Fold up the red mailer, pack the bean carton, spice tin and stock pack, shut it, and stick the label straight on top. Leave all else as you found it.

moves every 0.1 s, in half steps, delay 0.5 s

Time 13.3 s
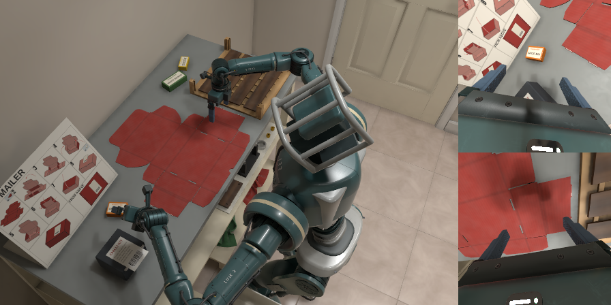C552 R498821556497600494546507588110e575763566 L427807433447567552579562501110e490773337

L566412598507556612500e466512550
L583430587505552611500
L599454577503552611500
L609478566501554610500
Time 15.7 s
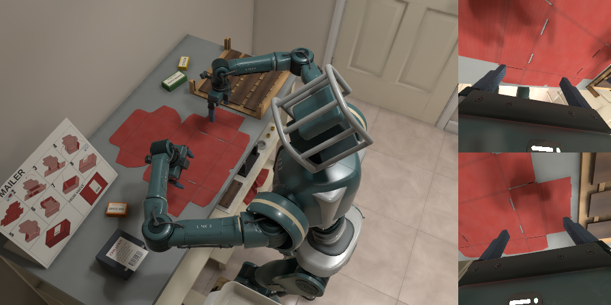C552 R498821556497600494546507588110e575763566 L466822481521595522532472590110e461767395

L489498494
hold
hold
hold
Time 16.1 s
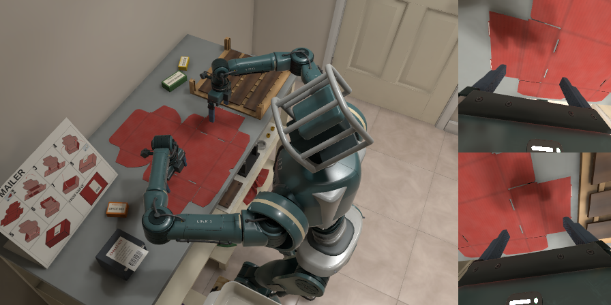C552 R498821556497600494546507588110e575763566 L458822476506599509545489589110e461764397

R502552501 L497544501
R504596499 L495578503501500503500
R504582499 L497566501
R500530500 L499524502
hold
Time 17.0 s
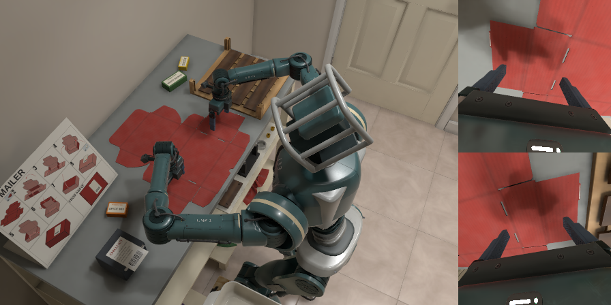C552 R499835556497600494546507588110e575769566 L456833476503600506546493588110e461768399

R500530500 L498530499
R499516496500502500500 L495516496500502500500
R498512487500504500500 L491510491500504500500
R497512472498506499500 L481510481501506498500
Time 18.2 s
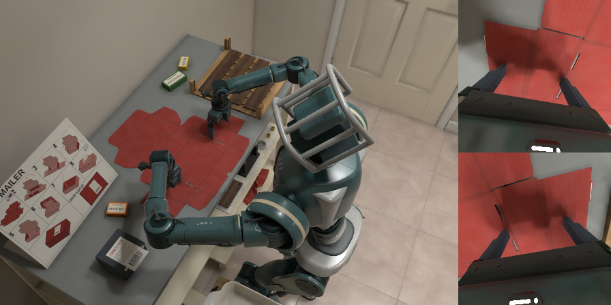C552 R498841549497600496551505586110e572772565 L451840471502600505551494586110e461772395

hold
R498510487 L494508494501502496500
R496510480496502501500 L489508488
R496510475496504501500 L486508485503504499500
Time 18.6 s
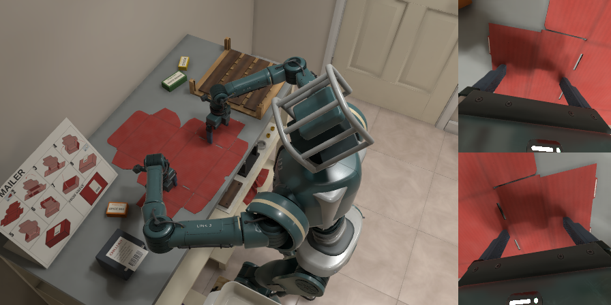C552 R497841545497600497553504584110e571772564 L448840468502600505553494584110e461772394

R495510477 L486510485
hold
R499510489
L497508497
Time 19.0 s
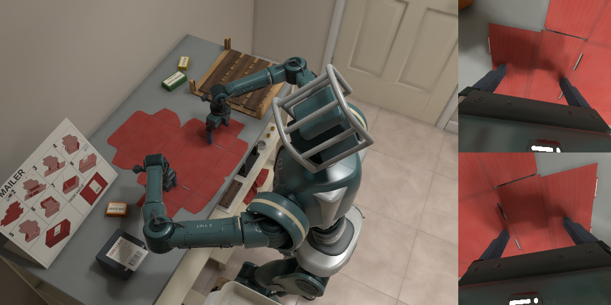C552 R497841544497600496554505584110e570772564 L447840468503600505554494584110e461772393

hold
R498508493
R500494494 L497498497
R501472496 L497486497
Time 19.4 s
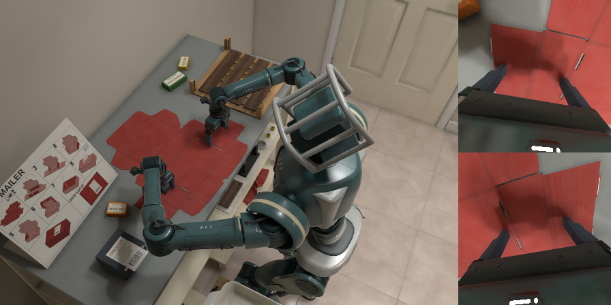C552 R496841541497600497555504583110e569772564 L446840466502600506555494583110e461772392

R512464521 L494472492
R525468551 L492464487
R538484570497498501500 L485474474501498498500
R539492574500496500500e551486517 L479486461
R528496554e532488511 L480494466500496500500
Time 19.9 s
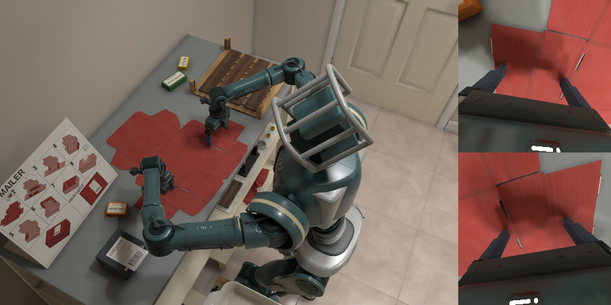C552 R496840540497600495555506583110e570772564 L445840465503600506555494583110e461771391

R513496523e513494504 L491498484e503496486
R503500505e502500501
R500500500500500500500e498504499
R500504500e500502500
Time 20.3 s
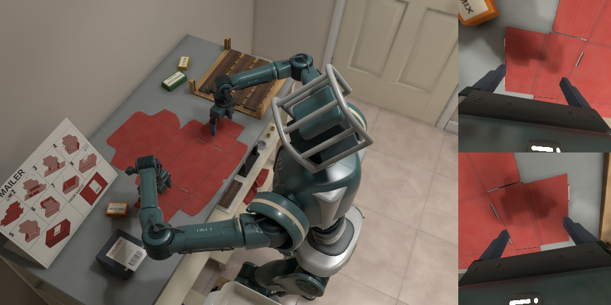C552 R503835553496600494554507584110e579769568 L442834460504600506554493584110e462769386

hold
hold
R497520497 L501520503
R496540494 L503538503
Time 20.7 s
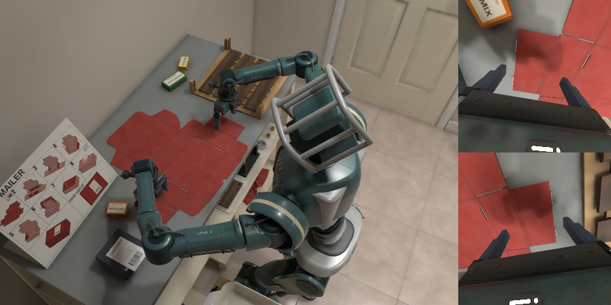C552 R505835556497600494554507584110e581769568 L441834458503600506553493584110e462769384

R496544492 L503542503
R496528492 L503526505
R494514492 L506514508
R493506489 L507504511
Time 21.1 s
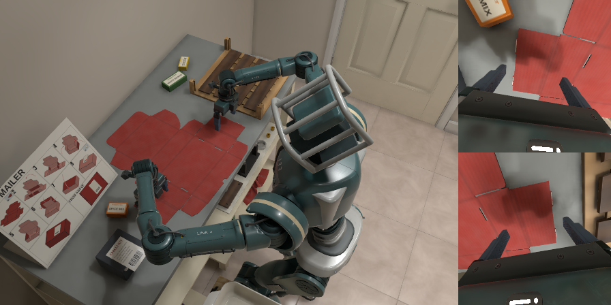C552 R504836556496600494554507584110e580769568 L441835458503600507553493584110e462769385

R491504484497500501500 L509502516501502498500
R487500481 L511500516
R491488484492500506500 L508488513506500496500
R493474489487500508500 L506474508513500492500
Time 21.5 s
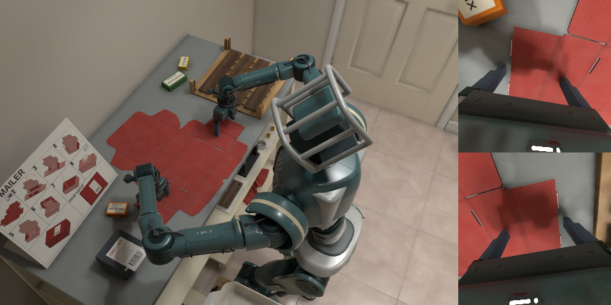C552 R504842555497600495554506584110e579772567 L442841459503600506553494584110e462772386

R492460487481498513500 L507460511518502489500
R491452484478498516500 L510454514522502486500
R487450481477500518500 L514450522524502485500
R485450476475500517500 L517450525524502485500
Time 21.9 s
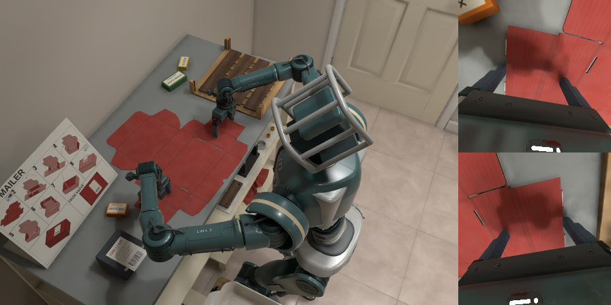C552 R503842553497600494554506584110e578772567 L443841461503600506553493584110e462772387

R482452471476498515500 L520454530524502485500
R480460466476498515500 L523462533524502485500
R475478460 L527480539517502487500
R472498457490498505500 L528500541
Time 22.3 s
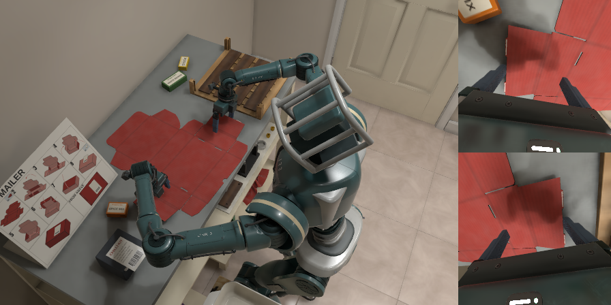C552 R502833552489598483553521582110e583771569 L443832461511598518552479583110e463771382

R478510465 L524512535506502494500
hold
hold
hold
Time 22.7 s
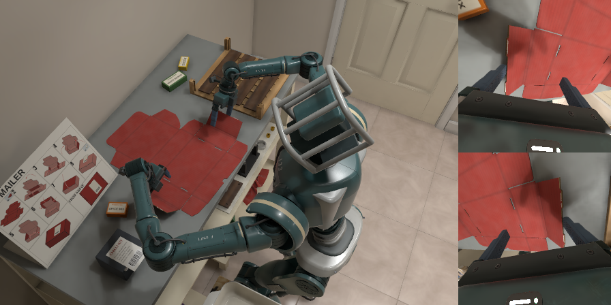C552 R499824548481594472551534579110e585770569 L446822466517594529550466579110e463770380

R509536516511500491500 L489536484487502506500
R526550542530500479500 L470548456468502519500e497486509
R533554553530498479500e492490499 L465552446468502519500
R532542549522500486500 L468540449478500514500
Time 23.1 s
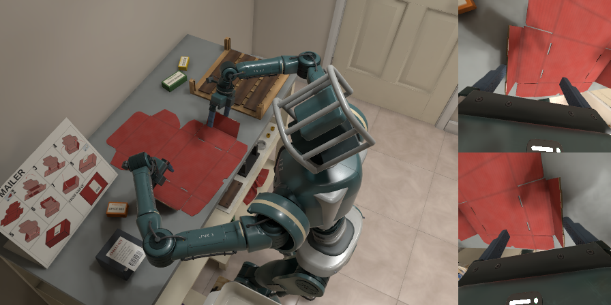C552 R498822545482594472551533579110e582769568 L448821469516594529550467580110e462769383

R521526530513500494500 L479526468489500507500
hold
L499502497
R500500500
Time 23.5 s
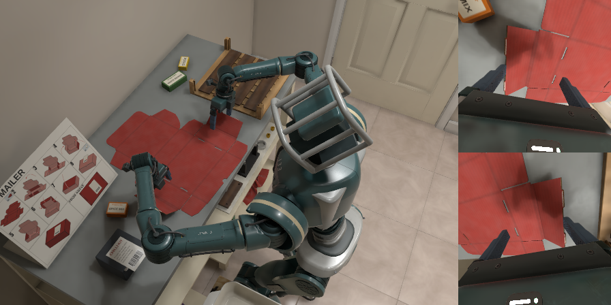C552 R501829551492599487554515583110e580769568 L444827463508599513553485583110e462768385

L501500503
R493506489 L506504513
R485510480 L514510522
R487514481 L513516519
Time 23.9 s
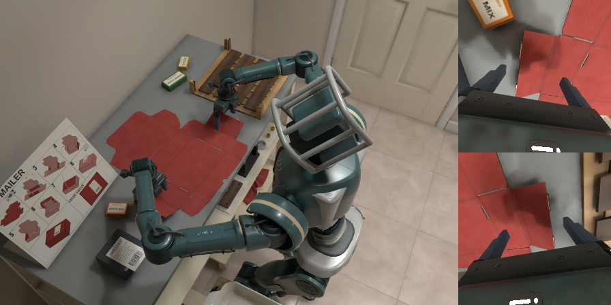C552 R504833556496600495554507584110e581768568 L441832458504600506554493584110e462768384

R493516489 L509518511
R496512492 L506512508
R493504489 L507504511
R492500487 L506500513
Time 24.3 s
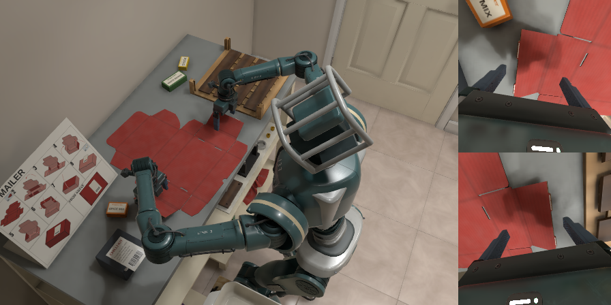C552 R503834554496600494554507584110e579768568 L442833460504600506554493584110e462768386

R492498487498500499500 L508498513
R491492489494500504500 L509492511505500497500
R492488491489500509500 L509488511511500493500
R495482490484500511500 L508482509516500489500
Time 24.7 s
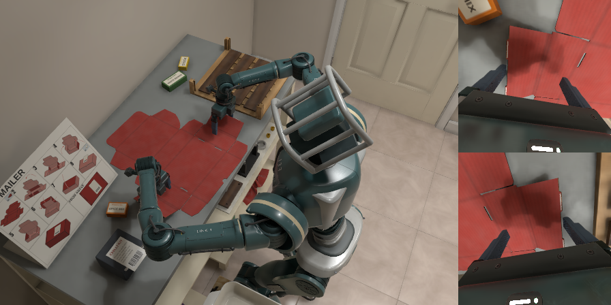C552 R502836552496600495554507584110e577769567 L444835462504600506554493584110e462769388

R493476489482500511500 L507478511519500487500
R492472487479500512500 L508474513520500485500
R491472489478500514500 L510474514520500485500
R492474487478500514500 L510474514522500486500
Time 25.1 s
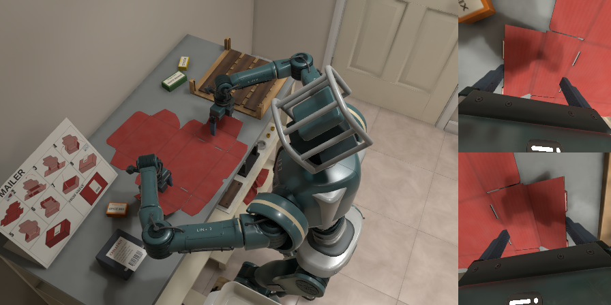C552 R500835550494599491554511584110e577769567 L445833464505599510553489584110e462769388

R490474486481500513500 L510474514519500487500
R489478484489500507500 L510480514511500491500
R490486486 L508488515505500497500
L505494510
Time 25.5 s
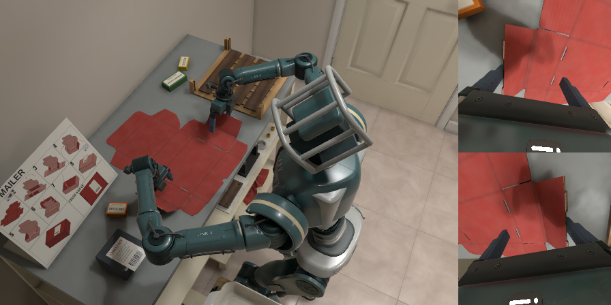C552 R499830547486596477552527581110e582770568 L446828467514596523552473581110e462770384

R499498496
R501500498
hold
R497500497 L503500505
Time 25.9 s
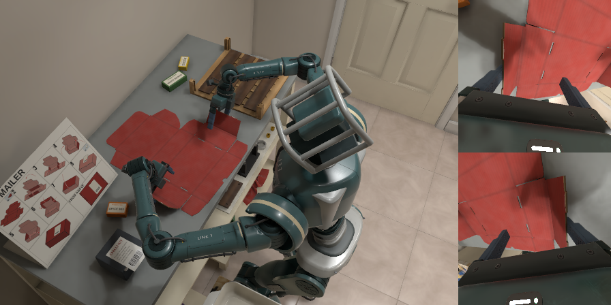C552 R497825544480593469550537578110e583771569 L448824470520593532550463578110e463771382

R486496478503500499500 L514494522497500501500
R473492460505500497500 L524490542494500504500
R466500449508500494500 L531500552489500507500
R468514451511500493500 L532514551489500509500e494486561
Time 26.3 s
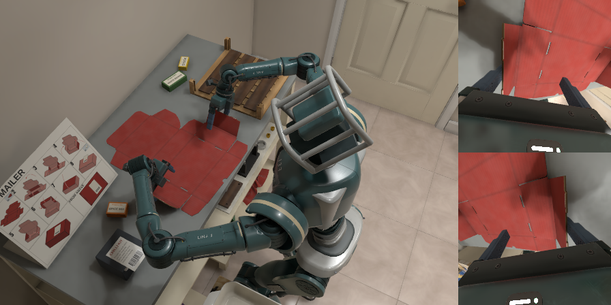C552 R497825544480593469550537578110e583771569 L448823470519593532550463578110e463771382

R471528454511500493500 L529526546489500507500
R475534462508500494500 L525532538492500504500
R480536470 L520536530
R486532478 L514532522499502502500
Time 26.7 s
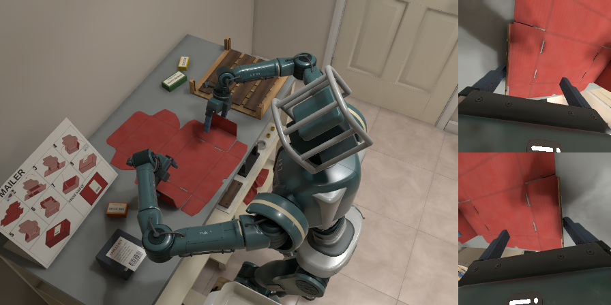C552 R492824537482594472551533579110e576770567 L452822477517594528551467580110e462769389

R492520487 L507520511
hold
L500502500
hold
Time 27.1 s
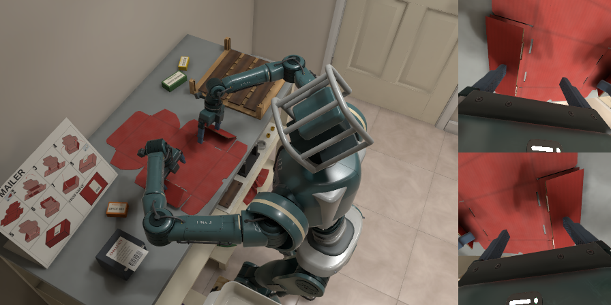C552 R487830529487597479552525581110e567770563 L457828485514597522552474582110e461769399

R503496503 L499498497
R511478518 L489478484
R520458534 L477458469
R530458548 L465458453
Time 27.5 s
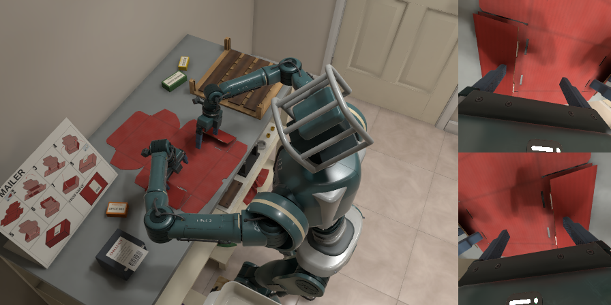C552 R486832528486597478552525581110e566771562 L458831486513597522552475581110e461770401

R536474556 L462474443
R539496561 L461494441
R532508561500500500490 L456508447498500499490
R495514566505500497500 L439514480496500501500
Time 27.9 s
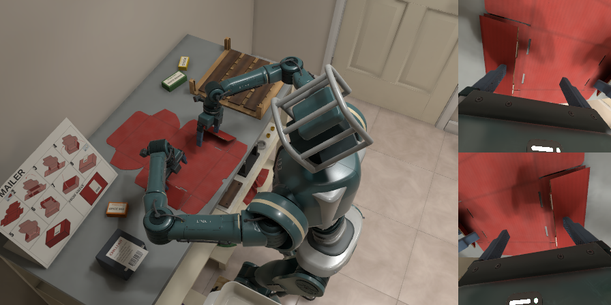C552 R489828531486597478553526581110e569770564 L456827483513597522552475581110e461769398

R451512570511500493482e449494481 L418514517492500506482
R426512570511500491500e410492466 L406512540487500508500
R423510567513500492483 L408512543487500508483
R436518546513500492500 L434514541489500509500
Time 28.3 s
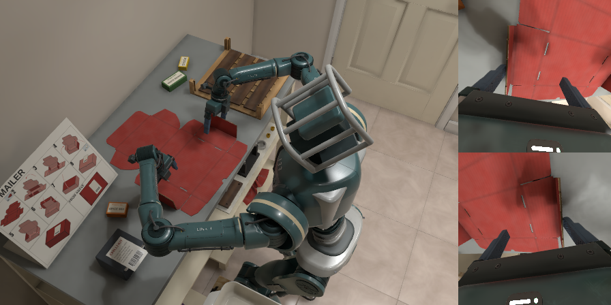C552 R496826543486597478552526581107e578769567 L448824471513597522552475581107e462768388

R449526521513500494480 L460524537489500509480
R465534499513500494500 L487534534489500509500
R475536487512500496500 L503534528491500508500
R485524487 L506522519496500507500
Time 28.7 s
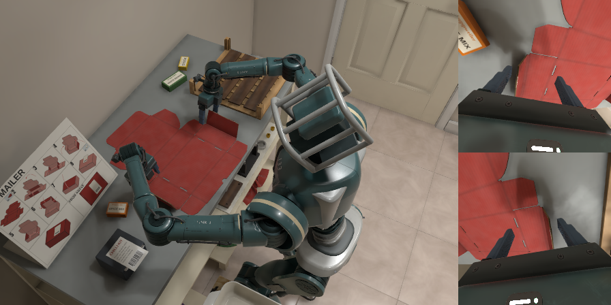C552 R484828558491598485553518583080e564768561 L430827476510598515553483583080e461768403

R494508494503502499500
hold
L500500500500500500500
hold
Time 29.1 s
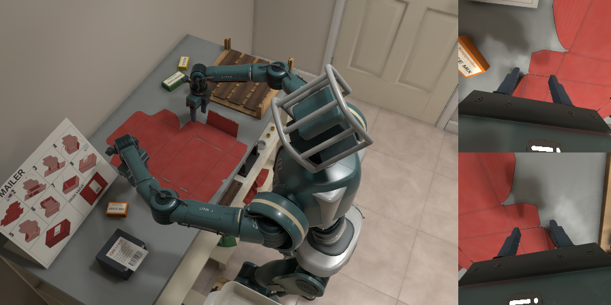C552 R476834559496600493554508584060e552771554 L425833483505600507554492584060e464771417

R500504500 L500504500
R498522499 L500522500
R497540497 L500540500
R496540494 L501542503
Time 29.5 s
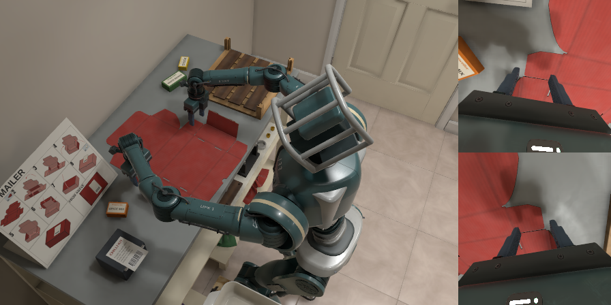C552 R475835558497600494554507584060e551771553 L426834484503600506554493584060e464771418

R496526494 L503528505
R494512492 L508514509
R493506489 L507504511
R491504484 L510504514
R489502482 L511500516
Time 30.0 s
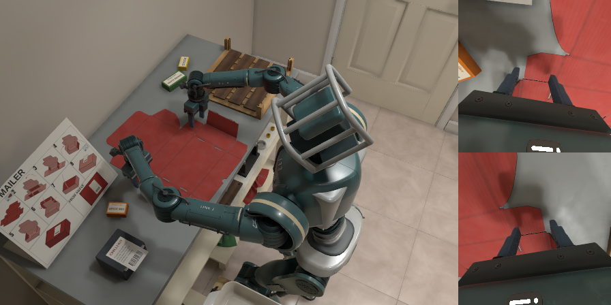C552 R475841558497600494554507584060e550774551 L426839484503600506554493584060e465774419

R490488486492498504500 L510488514506500494500
R492474491489498509500 L507472511511500491500
R490456486483500513500 L510456514518502489500
R488448479478500514500 L515448520522502486500
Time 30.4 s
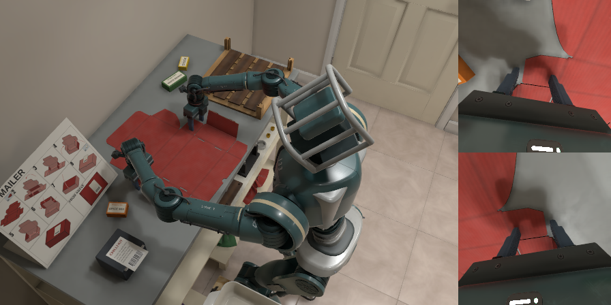C552 R474842557497600495555506584061e549775550 L426841485503600506554494584061e465775421

R484446472476500515500 L518448527522502484500
R484452472478498516500 L518454527522500484500
R495474490484498511500 L508476509
R510502514 L492502485508502494500
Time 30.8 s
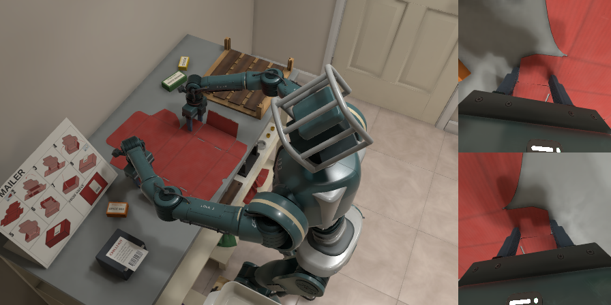C552 R473839556494599491554511584061e551773552 L427838487506599510553489584061e464773418

R516526527498500499500 L485526476501502498500
R514538522503500497500 L486538478497500501500
R510548514506500496500 L492548485495500503500
R505548510505500497500 L493548489495500503500
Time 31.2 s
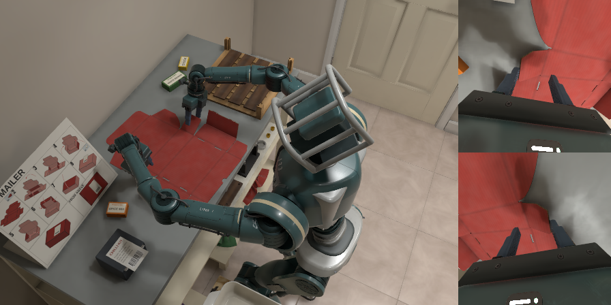C552 R471829553486597479553525581061e553771554 L429828489513597522552475582061e464772416

R495528496499500502500 L503528505502500501500
R487504481492500506500 L512504521508500496500
R484474473489500507500 L516474527511500493500
R485458476489500509500 L517458525511500491500
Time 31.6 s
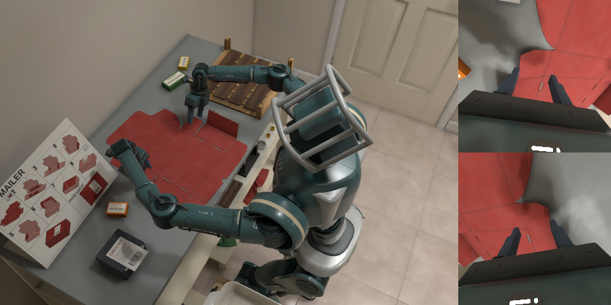C552 R474835556486596477552527581060e555775555 L427834486514596523552473581060e463775413

R482452473489500507500 L520452528511500493500
R480456470490500505500 L520456530510500495500
R478462465 L522462535
R478470465 L523470533
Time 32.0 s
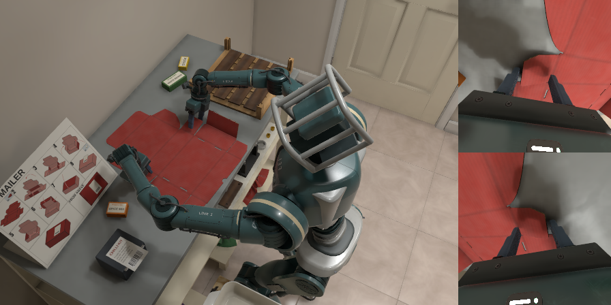C552 R472839555485596475552529580060e555777555 L428838487515596524552471581061e464777414

R485482476 L518482523
L506494508
hold
R500500500
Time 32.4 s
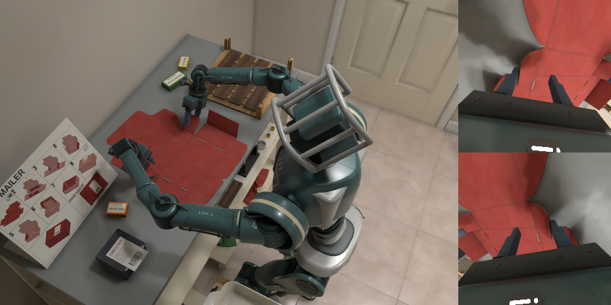C552 R469831550481593469551536578060e554774555 L431829492519593531550464579060e463774414

R497500495 L501500503
R487500477499500502500 L514500522
R472502457 L528500543
R466512449497498501500 L535510554503500499500
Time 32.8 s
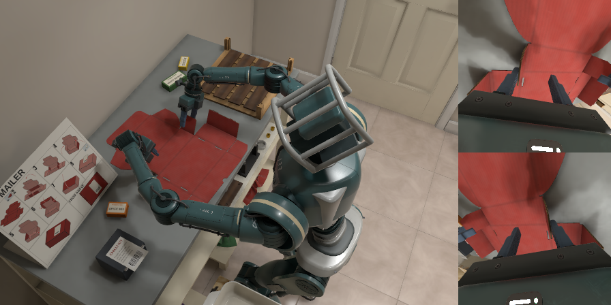C552 R466827545481593469550537578060e552773553 L434825497519593532550463578060e464773417

R468524451497500501500 L534524551503498497500
R475534460497500503500 L527534540503498497500
R482536471497500503500 L520536530505500497500
R489536484495500503500 L511536518505500497500
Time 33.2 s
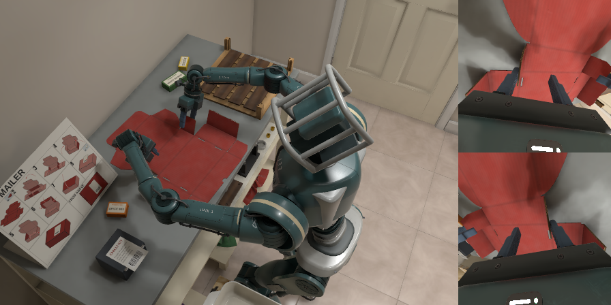C552 R464826542480593468550538578060e550773551 L436825500520593532550463578060e465773420

R492532491495500503500 L507532511505500497500
R497520497 L503520505
hold
hold
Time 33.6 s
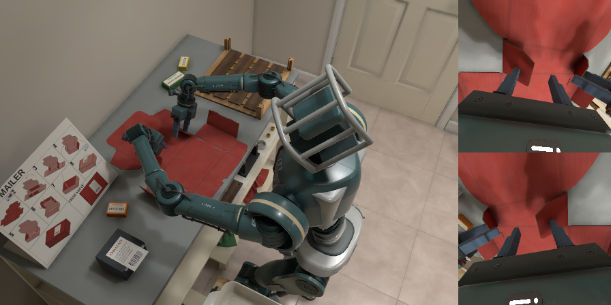C552 R459831533479592467549540578060e545776546 L442830509521592533549461578060e467776426

hold
R509474509508500494500 L494474487492500504500e494472498
R524452516516502489500 L491450472484502511500
R552454520523502487500 L500454443478502516500
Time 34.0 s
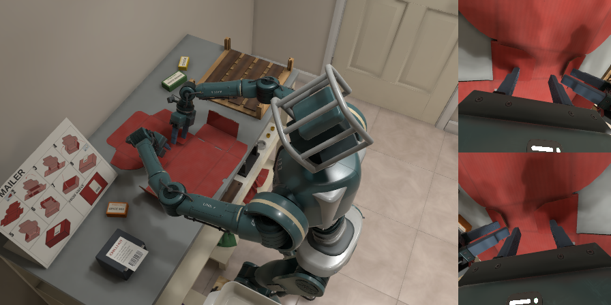C552 R457837531478591464549542576060e545779545 L443836511522591536549458577060e468779427

R582480515525500483500e551458549 L516480419473500516500
R599496508525500483500 L530496405473500516500
R604502497522500486500 L542500405478500514500
R608510479515500488500 L562508409484500509500
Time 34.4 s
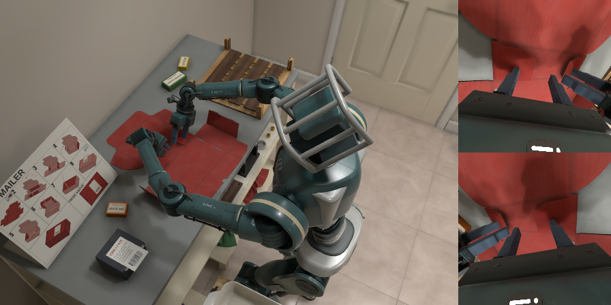C552 R458833532480592468550538578060e545775547 L442832510520592533549462578060e467774426

R607508464509500492500 L577508416490500505500
R608510454506500494500 L585510421492500504500
R606510453504500495500 L585510421495500503500
R603512463504500495500e555494525 L573512419495500503500
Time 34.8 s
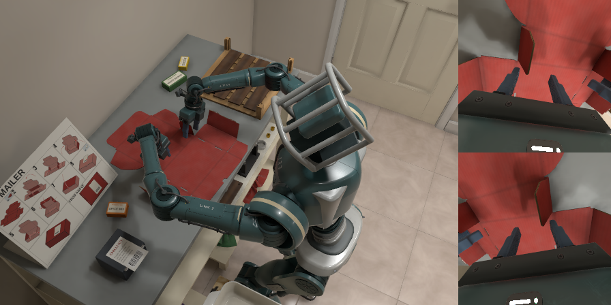C552 R475829535490598485553518583060e557768557 L447828493509598516553482583060e462767411

R599514480e560496522 L555514417496500501500
R584518513501500496500e568502523 L521516418
R565520540e568504518 L491518425
R535514535 L484514453498500499500
